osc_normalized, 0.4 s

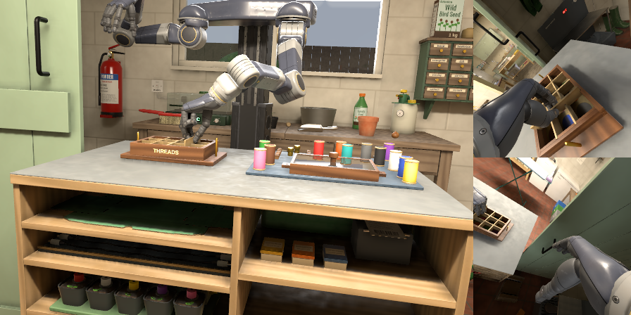R 405 -311 1279, 0 0 -100, 100 0 0, 96, tips 15 -12 123, 21 106 124, 4 106 125, -13 107 122, -28 104 102. L 599 71 961, 4 -15 -99, -2 99 -15, 0, tips 15 -40 123, 23 -53 125, 6 -51 124, -10 -43 56, -22 -42 51. Base. Camera 1576 577 1115, -92 -35 -18, -36 93 5

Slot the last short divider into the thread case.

[-0.001, 0.002, 0.001, 0.000, 0.000, 0.000, -1.00, 0.000, 0.000, 0.000, 0.000, 0.000, 0.000, 0.000, 0.000, 0.000, 0.000, 0.000, 0.000, 0.000, 0.000, 0.000, 0.006, -0.027, 0.000, 0.000, 0.000, 0.000, 0.99, 0.000, 0.000, 0.000, 0.000, 0.000, 0.000, 0.000, 0.000, 0.000, 0.000, 0.000, 0.000, 0.000, 0.000, 0.000, 0.000, 0.000, 0.000]
